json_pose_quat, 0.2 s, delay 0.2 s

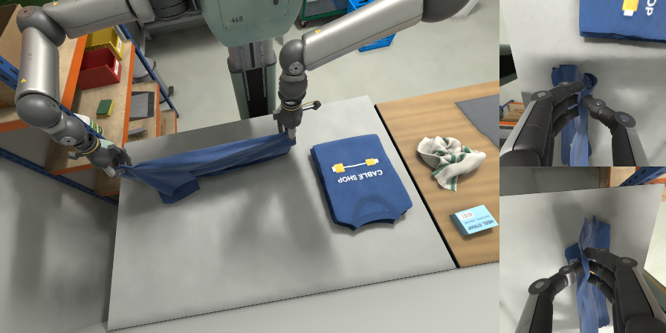R 392 -554 1027, 0 0 -100, -100 1 0, 4, tips 0 -9 142, 23 11 145, 0 12 146, -23 10 145. L 386 45 1017, 0 0 -100, 100 -1 0, 3, tips 0 9 143, 23 -7 145, 0 -12 146, -23 -9 145. Base. Camera 817 -100 1709, -43 -1 -90, 18 98 -10
{"right": {"position": [0.392, -0.554, 1.027], "rotation": [0.001, 0.705, -0.709, 0.002], "gripper": 0.004, "thumb": [0.000, -0.009, 0.142], "index": [0.023, 0.011, 0.145], "middle": [0.000, 0.012, 0.146], "ring": [-0.023, 0.010, 0.145]}, "left": {"position": [0.386, 0.045, 1.017], "rotation": [0.001, 0.712, 0.702, -0.001], "gripper": 0.003, "thumb": [0.000, 0.009, 0.143], "index": [0.023, -0.007, 0.145], "middle": [0.000, -0.012, 0.146], "ring": [-0.023, -0.009, 0.145]}, "base": [0.000, 0.000, 0.000]}

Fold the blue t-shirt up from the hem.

{"right": {"position": [0.392, -0.554, 1.028], "rotation": [0.002, 0.705, -0.709, 0.001], "gripper": 0.000, "thumb": [0.000, -0.004, 0.140], "index": [0.023, 0.008, 0.144], "middle": [0.000, 0.008, 0.144], "ring": [-0.023, 0.009, 0.145]}, "left": {"position": [0.384, 0.046, 1.018], "gripper": 0.000, "thumb": [0.000, 0.003, 0.140], "middle": [0.000, -0.005, 0.144], "ring": [-0.023, -0.007, 0.145]}}
